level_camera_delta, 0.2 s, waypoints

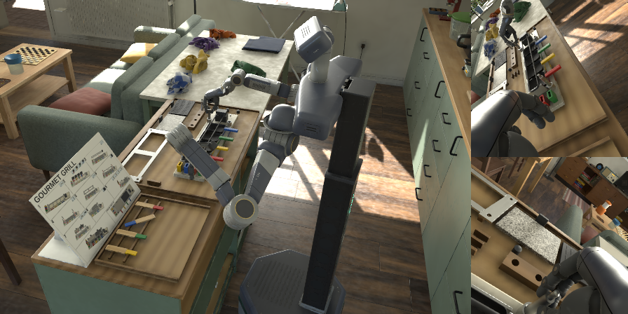R -100 1056 1901, -12 99 -1, -96 -12 26, 3, tips 14 38 124, 24 58 126, 6 54 124, -10 43 56, -22 42 51. L -121 922 1227, 1 100 0, -16 0 -99, 66, tips 15 -6 125, 24 -88 126, 6 -87 125, -10 -40 66, -21 -39 59. Base. Camera 1154, 2 58 82, 100 -3 0

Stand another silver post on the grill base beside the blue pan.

R500501500500500500499t500499500i500501500m500501500r500499501l500500500 L500500500t500501500i500500500m500501500r500500500l500500500 B500500500
